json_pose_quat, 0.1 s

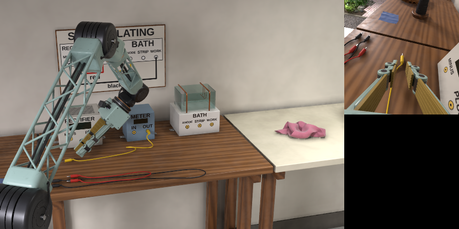R 808 184 48, -45 57 -69, 79 62 0, 27. Base. Camera -991 -697 948, 90 25 -35, 26 -97 0
{"arm": {"position": [0.808, 0.184, 0.048], "rotation": [0.355, -0.402, -0.826, -0.175], "gripper": 0.027}, "base": [0.000, 0.000, 0.000]}

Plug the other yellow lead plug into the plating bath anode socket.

{"arm": {"position": [0.798, 0.197, 0.045], "rotation": [0.358, -0.389, -0.832, -0.169]}}
